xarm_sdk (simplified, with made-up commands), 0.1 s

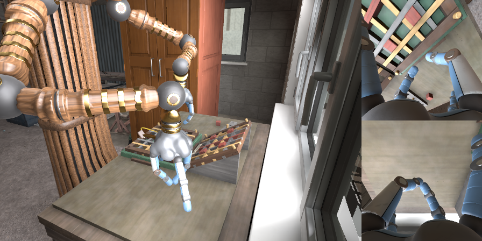R 628 -363 88, 0 0 -100, 77 64 0, 0, tips 0 -9 178, 131 0 169, 0 7 178, -131 0 169. L 489 108 98, -1 0 -100, -99 10 1, 34, tips 0 27 179, 142 0 162, 0 -26 179, -143 0 160. Base. Camera 845 -893 531, -31 87 -38, 94 33 -1
right.set_servo_cartesian([627.6, -363.5, 88.4, -179.7, 0.1, 129.6])
right.set_gripper_position(0)
right.move_thumb(0.0, -9.1, 178.1)
right.move_index(131.4, 0.0, 168.6)
right.move_middle(-0.2, 7.5, 178.0)
right.move_ring(-131.4, 0.2, 168.5)
left.set_servo_cartesian([488.8, 107.5, 97.6, 179.5, -0.3, -95.9])
left.set_gripper_position(146)
left.move_thumb(0.0, 26.7, 178.5)
left.move_index(141.7, -0.1, 161.5)
left.move_middle(0.1, -26.5, 178.5)
left.move_ring(-142.6, 0.2, 160.2)
base.move(0.0, 0.0, 0.0)

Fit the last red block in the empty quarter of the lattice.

right.set_servo_cartesian([627.6, -363.5, 88.4, -179.7, 0.1, 129.5])
right.move_thumb(0.0, -6.0, 177.1)
right.move_index(131.3, 0.0, 168.7)
right.move_middle(-0.2, 4.3, 176.4)
right.move_ring(-131.3, 0.2, 168.6)
left.set_servo_cartesian([523.9, 146.8, 97.1, 179.5, -0.2, -95.9])
left.set_gripper_position(158)
left.move_thumb(0.0, 27.3, 178.7)
left.move_index(146.4, -0.1, 157.5)
left.move_middle(0.1, -27.7, 179.4)
left.move_ring(-145.8, 0.2, 157.9)
base.move(0.0, -0.1, 0.0)
